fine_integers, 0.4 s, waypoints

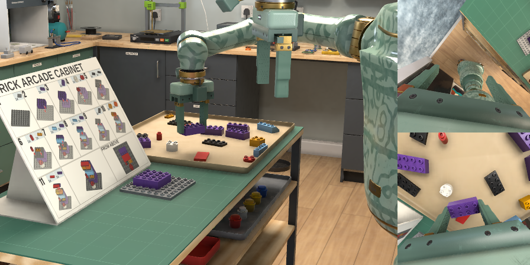R 486 -433 72, 0 0 -100, -89 -46 0, 62. L 446 216 307, 0 0 -100, 0 -100 0, 110. Base. Camera 725 1259 499, -15 -96 -25, -99 15 1
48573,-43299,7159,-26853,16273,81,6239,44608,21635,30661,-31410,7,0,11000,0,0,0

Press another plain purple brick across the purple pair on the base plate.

52125,-29275,7170,-21961,22473,119,5254,44616,21649,30643,-31415,10,0,11000,15,16,1
